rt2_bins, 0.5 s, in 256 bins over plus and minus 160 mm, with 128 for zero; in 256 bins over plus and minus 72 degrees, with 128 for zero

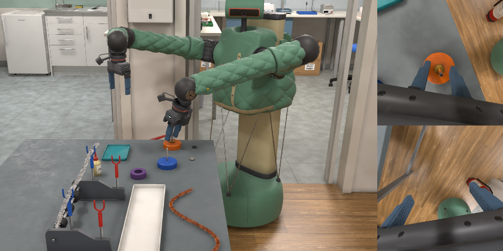R 889 25 155, 0 0 -100, 0 -100 0, 110. L 895 386 47, 7 -32 -95, -98 -20 0, 38. Camera 1858 1545 654, -63 -69 -35, -74 67 1

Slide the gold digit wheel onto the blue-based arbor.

0 128 128 128 128 128 128 0 128 127 120 128 128 129 167
